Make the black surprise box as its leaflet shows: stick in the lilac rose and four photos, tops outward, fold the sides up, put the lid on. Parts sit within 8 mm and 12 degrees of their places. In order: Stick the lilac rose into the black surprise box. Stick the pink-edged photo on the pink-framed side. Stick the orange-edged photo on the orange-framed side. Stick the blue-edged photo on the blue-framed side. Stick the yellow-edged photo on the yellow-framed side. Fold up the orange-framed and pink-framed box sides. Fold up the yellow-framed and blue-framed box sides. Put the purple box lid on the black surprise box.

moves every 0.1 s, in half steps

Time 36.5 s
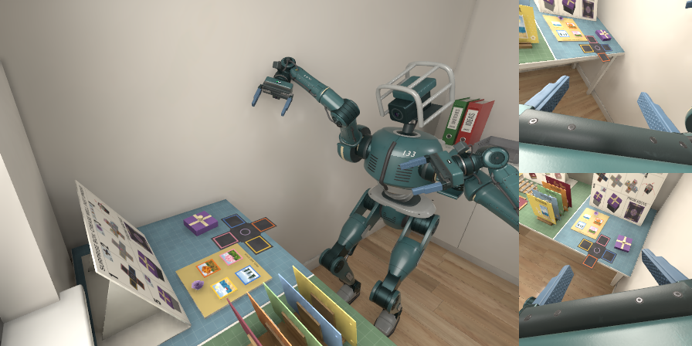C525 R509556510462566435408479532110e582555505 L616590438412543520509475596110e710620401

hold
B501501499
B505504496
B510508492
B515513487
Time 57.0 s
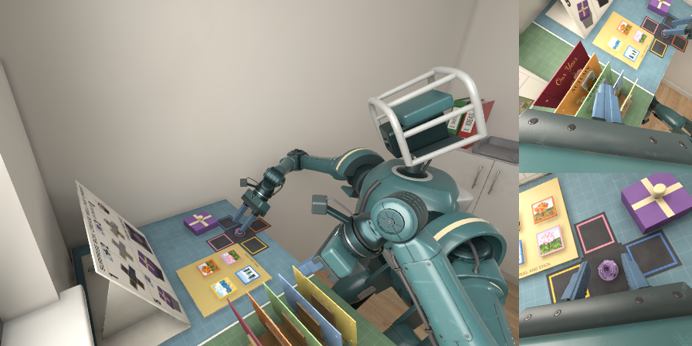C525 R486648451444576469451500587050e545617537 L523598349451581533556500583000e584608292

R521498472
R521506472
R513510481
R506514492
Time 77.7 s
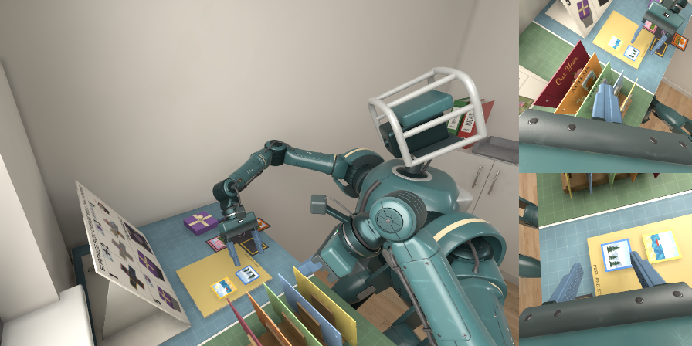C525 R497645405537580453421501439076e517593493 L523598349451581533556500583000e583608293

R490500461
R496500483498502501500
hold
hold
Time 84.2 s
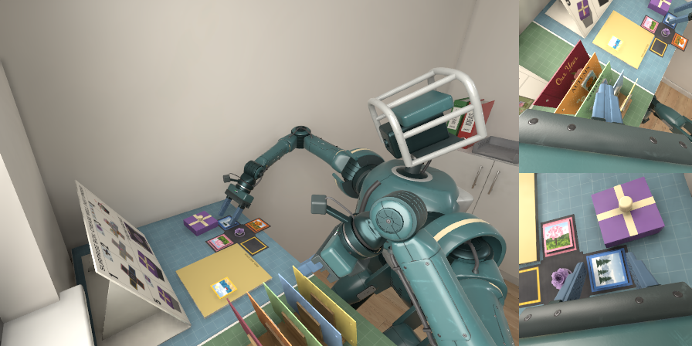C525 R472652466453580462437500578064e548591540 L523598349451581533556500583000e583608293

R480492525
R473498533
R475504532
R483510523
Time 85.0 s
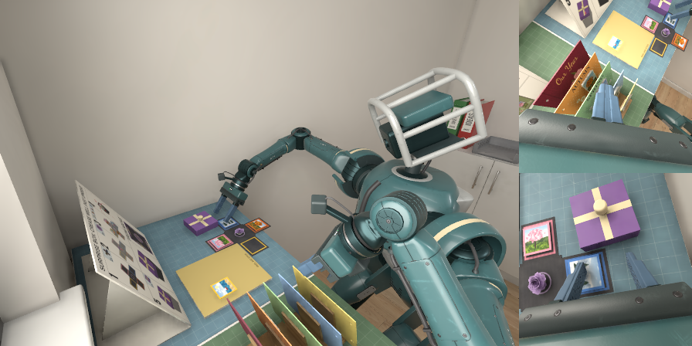C525 R466654473453580462437500578064e549592540 L523598349451581533556500583000e583608293

hold
R502494499502500499512
R502482496502502499500
R502468477500512500500
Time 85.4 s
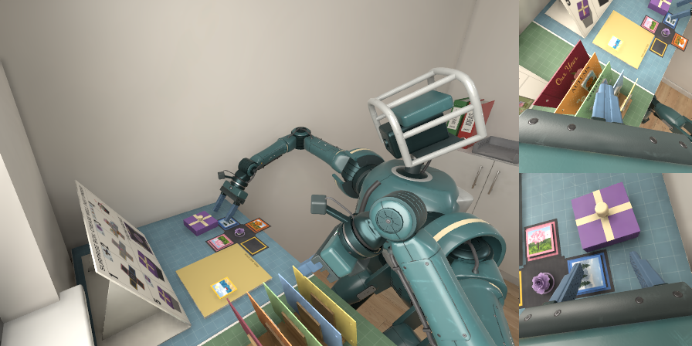C525 R467652473453580463438500579076e549592540 L523598349451581533556500583000e583608293

R504464455500524500500
R507474431502536499500e458478463
R510488413502546496500e435478440
R511496402500552497500
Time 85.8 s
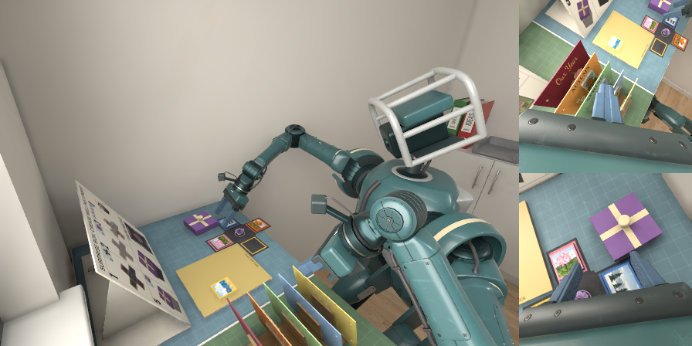C525 R468648457446582479463500593076e540587532 L523598349451581533556500583000e583608293

R511496396499556498500
R515496395499558496500
R514496396499558496500e430476363
R515498395499556496500e444480354
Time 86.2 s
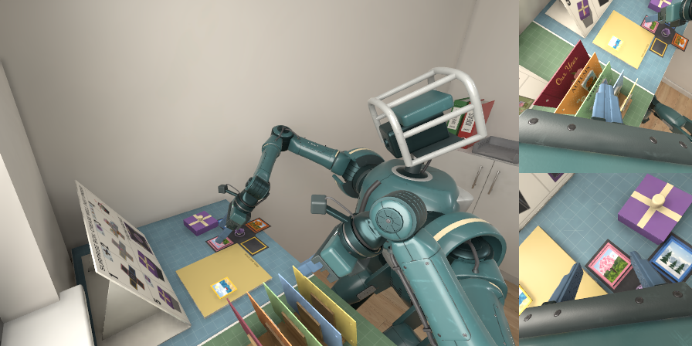C525 R471647435444583502503500600076e524582507 L523598349451581533556500583000e583608293

R517498394497556497500e458490349
R520496394497556497500
R520498397497556497500
R520498394497556497500e504510344
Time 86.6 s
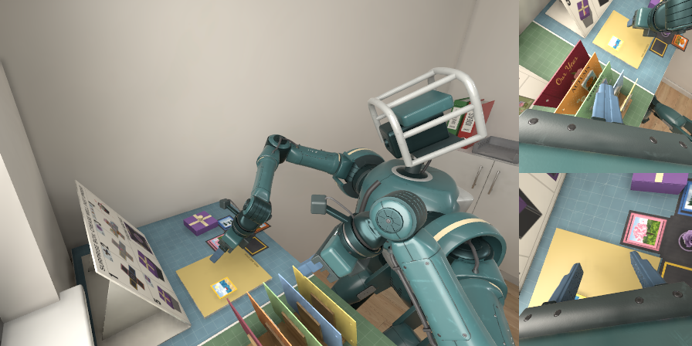C525 R475646413452584524544500590076e517582475 L523598349451581533556500583000e583608293

R521498395497554497500e519512344
R521496401497550497500
R518498411497546497500
R514498427497538500500
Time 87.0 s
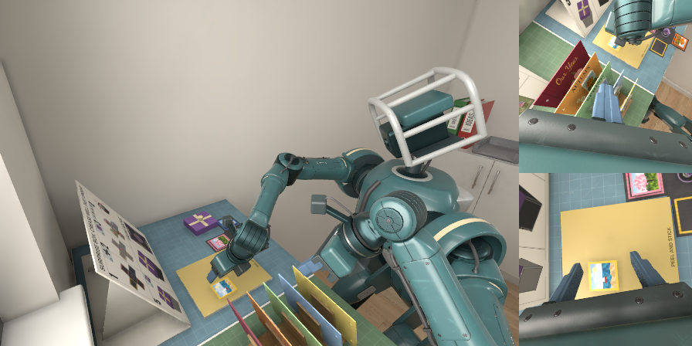C525 R478646395464586537571499571076e523587444 L523598349451581533556500583000e583608293

R510498447498528501500
R505498469498516501500
hold
hold
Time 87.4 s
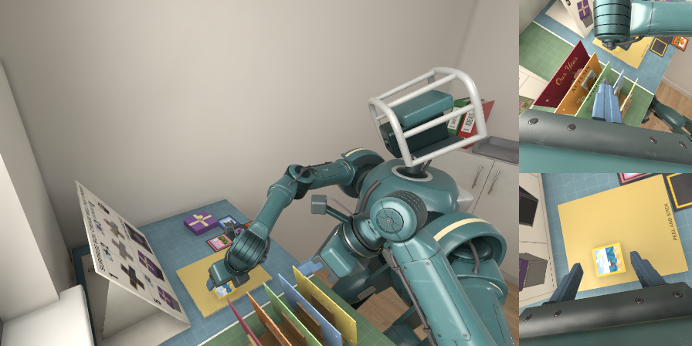C525 R480646387469586541580500560076e530591431 L523598349451581533556500583000e583608293

hold
hold
R495512507
R493526514
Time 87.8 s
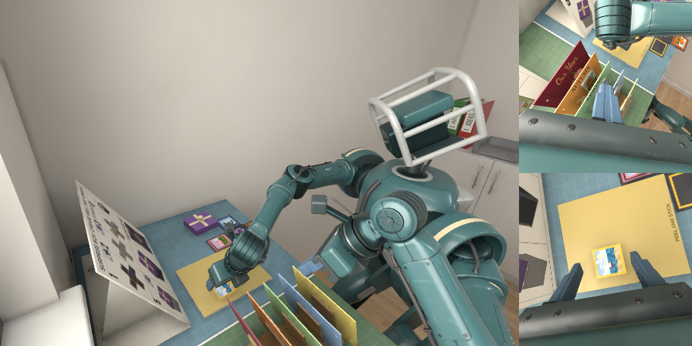C525 R479646388469586541580500561076e529592432 L523598349451581533556500583000e583608292

R491534518
R492534515
R495524510
R498514504
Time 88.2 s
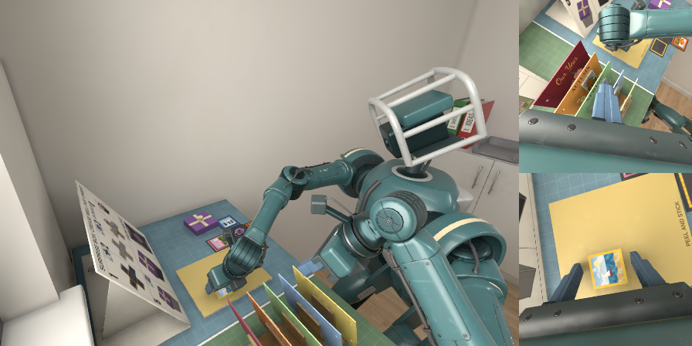C525 R478653391469586541580500560076e527594435 L523598349451581533556500583000e584608292

R500506500
hold
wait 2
R500500500500500500475
hold
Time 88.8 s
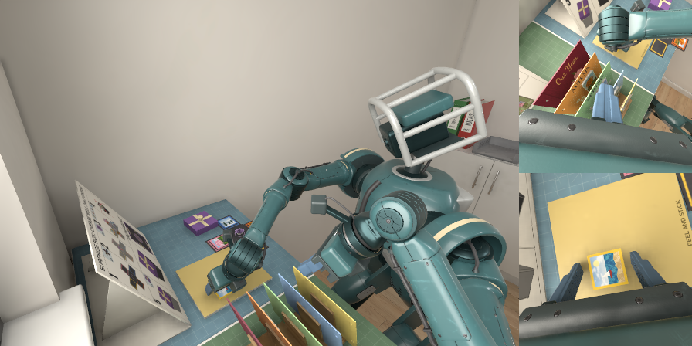C525 R478654391469586541580500560076e527595435 L523598349451581533556500583000e583608292

hold
hold
hold
hold
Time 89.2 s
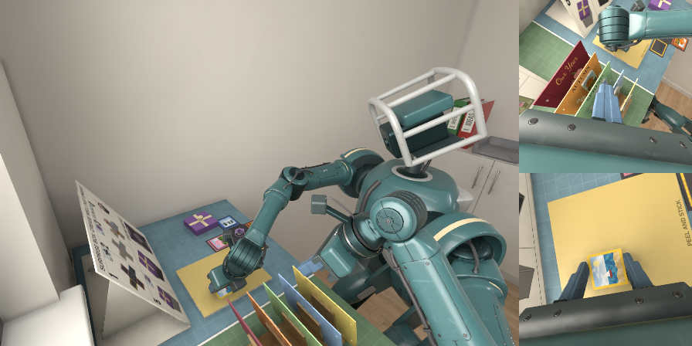C525 R478654391469586541580500560055e527595435 L523598349451581533556500583000e583608292

R500492500
R500482500
R501468504500494500500
R506458513500488500500
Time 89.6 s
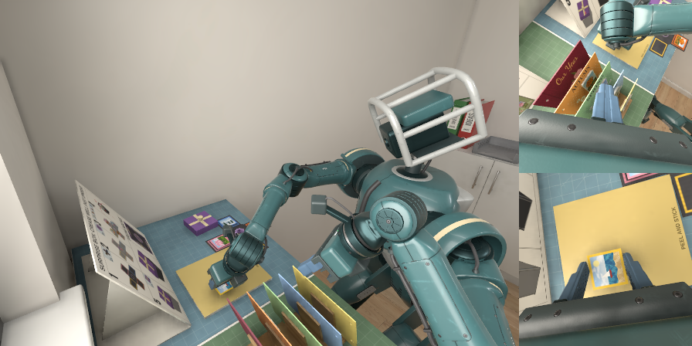C525 R478649391467586540578500563055e527592436 L523598349451581533556500583000e583608292

R509458526500476500500
R515474540502464499500
R519488550502452499500
R524498559502444499500
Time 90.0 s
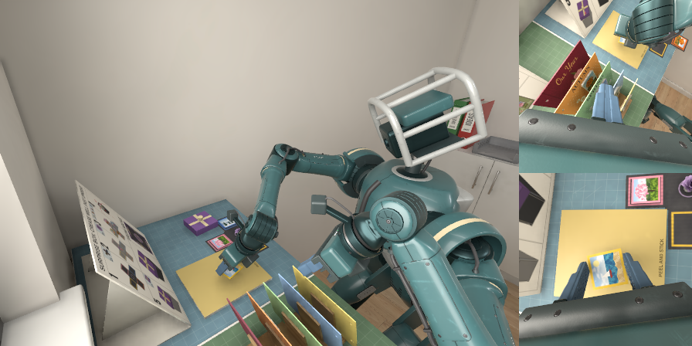C525 R482644400457586529556500583055e521583453 L523598349451581533556500583000e584608292

R530500566500436500500
R533502569502432499500
R534502568502432499500
R536504567502434499500
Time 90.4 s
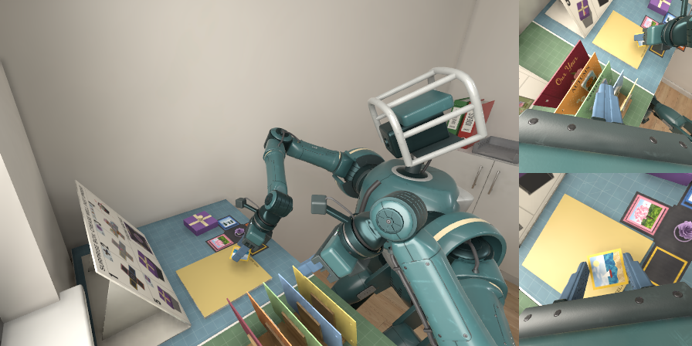C525 R489644415448586505510500599055e519577481 L523598349451581533556500583000e584608292

R537502568502434499500
R537502568502432499500
R536502567502432499500e548508633
R537502565502436499500
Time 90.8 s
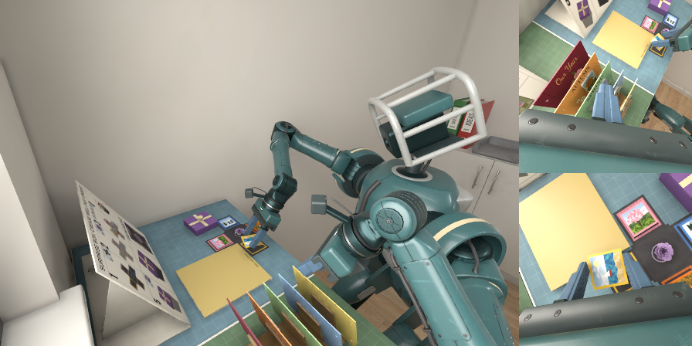C525 R497644429453586480461500592055e526578509 L523598349451581533556500583000e584608292

R535502560500442500500
R525502545500456500500
R516502528502472499500
R508502512503486500500
